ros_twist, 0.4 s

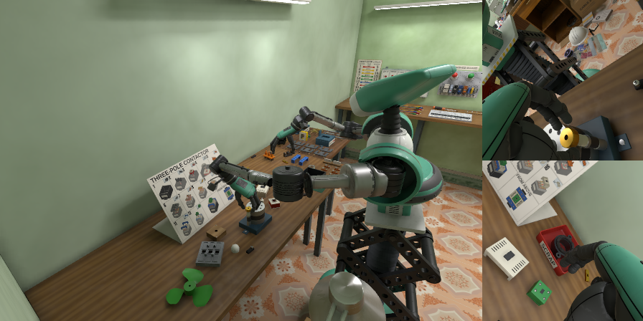R 493 -170 1008, 1 0 -100, 94 34 0, 88, tips 15 -5 125, 24 98 125, 7 98 126, -10 40 66, -21 39 59. L 507 233 919, -4 -19 -98, 100 2 -4, 29, tips 15 -25 125, 24 -69 125, 6 -69 125, -10 -40 66, -21 -39 58. Base. Camera 112 1028 1578, 42 -79 -44, -89 -45 -4

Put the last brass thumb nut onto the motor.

right_twist: {linear: {x: 0.000, y: 0.000, z: 0.000}, angular: {x: 0.00, y: 0.00, z: 0.00}}
right_gripper: {position: 0.088}
right_thumb: {thumb_x: 0.000, thumb_y: 0.000, thumb_z: 0.000}
right_index: {index_x: 0.000, index_y: 0.000, index_z: 0.000}
right_middle: {middle_x: 0.000, middle_y: 0.000, middle_z: 0.000}
right_ring: {ring_x: 0.000, ring_y: 0.000, ring_z: 0.000}
right_little: {little_x: 0.000, little_y: 0.000, little_z: 0.000}
left_twist: {linear: {x: 0.012, y: -0.054, z: 0.164}, angular: {x: 0.06, y: 0.03, z: 0.39}}
left_gripper: {position: 0.029}
left_thumb: {thumb_x: 0.000, thumb_y: 0.000, thumb_z: 0.000}
left_index: {index_x: 0.000, index_y: 0.000, index_z: 0.000}
left_middle: {middle_x: 0.000, middle_y: 0.000, middle_z: 0.000}
left_ring: {ring_x: 0.000, ring_y: 0.000, ring_z: 0.000}
left_little: {little_x: 0.000, little_y: 0.000, little_z: 0.000}
cmd_vel: {linear: {x: 0.000, y: 0.000}, angular: {z: 0.000}}
